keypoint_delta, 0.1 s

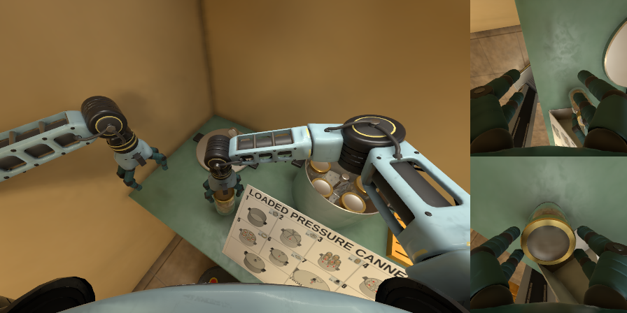R -38 550 257, 0 100 0, 97 0 23, 75, tips 19 -46 131, 19 46 131, -19 46 131, -19 -46 131. L -267 454 276, 0 100 0, 65 0 76, 76, tips 18 47 131, 19 -46 131, -19 -46 131, -19 46 131. Base. Head 0 53. Camera 683, 0 80 60, 100 0 0

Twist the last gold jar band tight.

R500500500526499448474500552t500500500i500500500m500501500r500500500 L500500500503500503497500497t500500500i500500500m500500500r500501500 B500500500 E499500
